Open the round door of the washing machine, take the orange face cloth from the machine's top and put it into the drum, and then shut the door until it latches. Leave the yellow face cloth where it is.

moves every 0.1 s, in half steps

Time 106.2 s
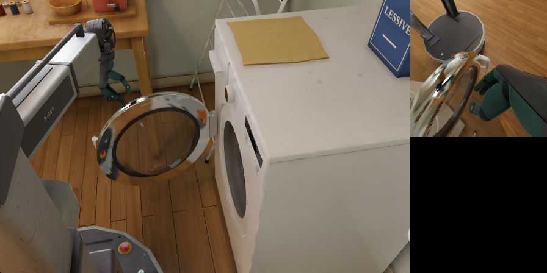C546 R425698494569571482430557458025t515528622i521567623m504568623r488568620l472570607e406646493

hold
hold
R502500480498500501500t500503500i500496500m500496500r500496500l501495500
R505500459497500500500t500505500i500494499m500495500r500494500l501494500
R506500454494500499500m500495500r500494500l500494500
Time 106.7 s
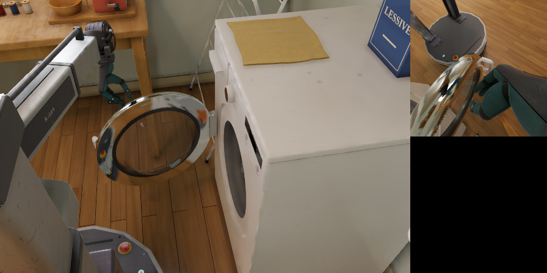C546 R426698488569570481430557457018t515531622i521563623m504564623r488564620l473565608e407646489

R507500458494500499500t499500500i500499500m500499500
R510502458494500499500t501508497i500496499m500498499
R513502453494500499500t500501500i500502500m500499500l500501500
R517500445492502499500i500501500m501500500l501500500
R522500435492502499500t501508497i500497499m500497499
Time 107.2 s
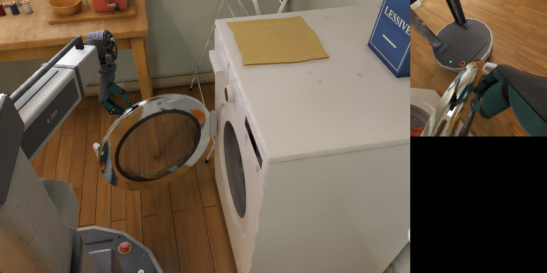C546 R429698474569569477430554454013t515534622i521562622m504562623r488562620l473564608e409647479

R531502428490502500500t502521491i500489498m500494498
R538502423489502499500t503525488i499486496m500492497
R545502422489504499500t502515492i499491497
R549502424490504500500t499486506i500505501m500504502
R554502427490502498500t499485506i501505501
